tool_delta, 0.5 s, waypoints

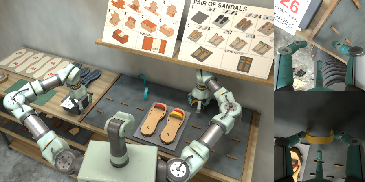R 337 1025 1045, 1 100 3, 76 1 -65, 78, tips 0 -49 147, 43 26 147, -36 21 146. L -318 951 990, 8 99 7, 76 -10 64, 77, tips 0 47 146, 40 -23 147, -40 -23 147. Base. Camera 1076, -1 65 76, 100 2 0

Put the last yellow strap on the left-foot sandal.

R369416416506513515485t500505500i495493500m500500500 L500500500500500500499t500500500i500500500m500499500 B500500500
